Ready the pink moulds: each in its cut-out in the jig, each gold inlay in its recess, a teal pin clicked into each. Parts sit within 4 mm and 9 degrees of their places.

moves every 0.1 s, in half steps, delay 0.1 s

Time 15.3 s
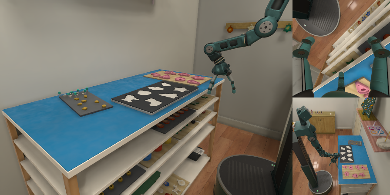C520 R602580504500600500409500542148t500416653i573542653m427542653e639495483

hold
R500500500500506500500t500506500i495497500m505497500
R500500500500514500500t500512500i490494500m510494500
R500500500500528500500t500511500i490494500m510494500
R500500500500546500500t500509500i491495500m509495500
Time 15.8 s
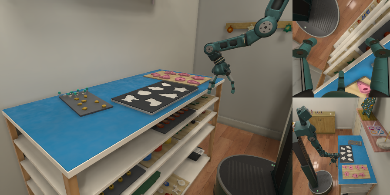C520 R602580504500600500414500551131t500426653i564537653m436537653e640495484

R500496500500564500500t500506500i491495500m509495500
R500488500500574500500t500505500i491495500m509495500
R501474502500578500500t500505500i497498500m503498500
R501460502500580500500t500507500i497498500m503498500
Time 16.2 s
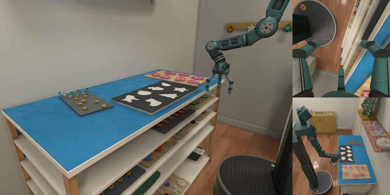C520 R602577504500600500452500588112t500434653i555532653m445532653e644496484

R498446501500580500500t500499500i496498500m504498500
R491436505500582500500t500508501i482490499m518490499
R477436513500580500500t500501500i499499500m501499500
R460440523500580500500t500503500i498499500m502499500
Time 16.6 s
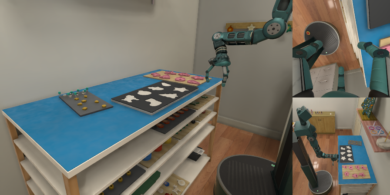C520 R599564506500600500510500599092t500440654i545526653m455526653e650497480

R443454531500580500500t500500499i508504500m492504500
R429468539500582500500
R423482542500580500500
R421492541500580500500
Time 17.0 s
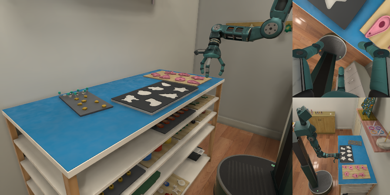C520 R585556514501600500565500576103t500440653i552530653m448530653e646496484

R427498539501576502500
R436500535501568502500
R452502527501550502500
R469502519501532502500
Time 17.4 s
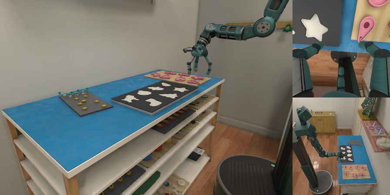C520 R571556521500600499594500535104t500440653i552530653m448530653e640495487

R485500509501518502500
R494500502
hold
hold
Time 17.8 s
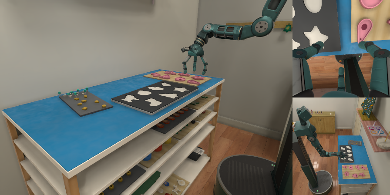C520 R569556522500600500596501528104t500440653i552530653m448530653e639494488

B500500501
B501500506
B501500516
B502500528
R500500497 B503500539
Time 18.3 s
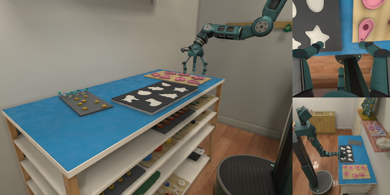C520 R567556519499600500595501531104t500440653i552530653m448530653e638495486

B504500548
B504500556
R499502498 B505500563
B506500570
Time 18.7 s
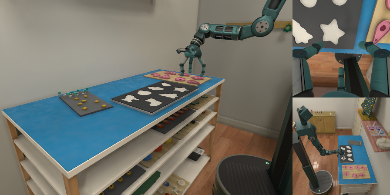C520 R559556503500600500589501545104t500440653i552530653m448530653e633495480

B506500575
B506500578
R499498498 B506500579
B506501579
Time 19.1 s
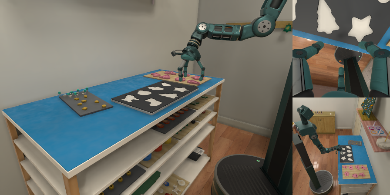C520 R551556476500600500577500564104t500440653i552530653m448530653e628495471

B506501579
B506500575
B506500571
B506500565
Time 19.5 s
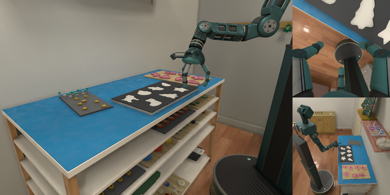C520 R549556448500600500560500580104t500440653i552530653m448530653e626495461

R501500502 B505500558
B504500549
B503500540
R500500503 B502500530
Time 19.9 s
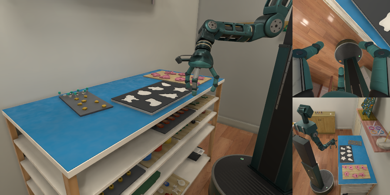C520 R552556428500600500546500589104t500440653i552530653m448530653e626495454

B501500519
hold
B494500501
B485500499
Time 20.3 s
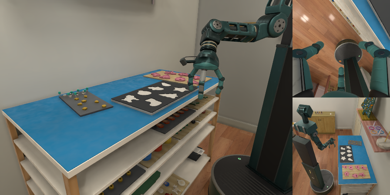C520 R554556423500600500542500591104t500440653i552530653m448530653e626495453

R502498503 B482500499
B488500498
B497500495
R495502496502500499500 B502500489
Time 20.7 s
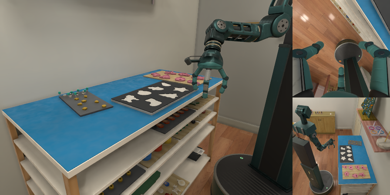C520 R560555426499600499542501591104t500440653i552530653m448530653e631495456

B505500481
R493504498 B506500472
B507500463
B508500455
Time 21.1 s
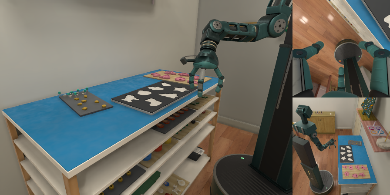C520 R554556432500600500548500588104t500440653i552530653m448530653e628494458

R504498505 B510500447
B511500441
B512499435
B513499429
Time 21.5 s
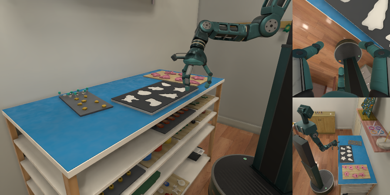C520 R546556451500600500562500579104t500440653i552530653m448530653e622494464

B514499425
B515499423
B515499420
B515499418
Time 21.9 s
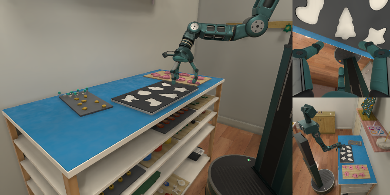C520 R539556478500600500578500563104t500440653i552530653m448530653e616494474

R498500501 B515499418
B516499418
B515499420
B514499423
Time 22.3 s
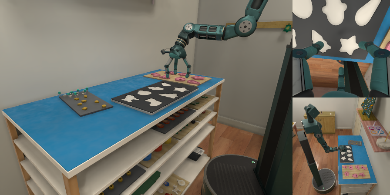C520 R539556508500600500591500542104t500440653i552530653m448530653e613494485

B514499427
B513499431
B512499436
R499500498 B511499442
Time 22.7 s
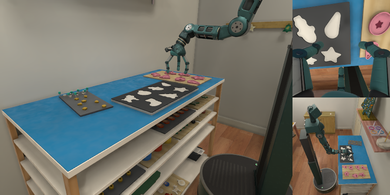C520 R546556534500600500598500521104t500440653i552530653m448530653e612494495

B510499449
B508499457
B506499466
R500500497 B505500474
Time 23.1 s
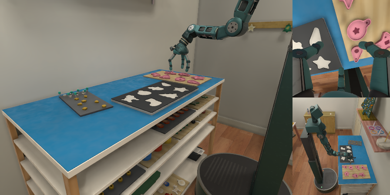C520 R553556550500600500600500506104t500440653i552530653m448530653e613494501

B503500482
B502500490
R499500498
hold
